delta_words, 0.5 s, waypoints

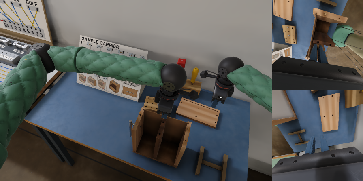R 346 700 521, 1 100 0, 38 0 92, 18. L 114 650 428, 0 100 0, -34 0 -94, 6. Base. Camera 931, 0 76 65, 100 0 0

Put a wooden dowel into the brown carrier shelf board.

R right 0 L down 9 near 3 tipaway 0 close 6
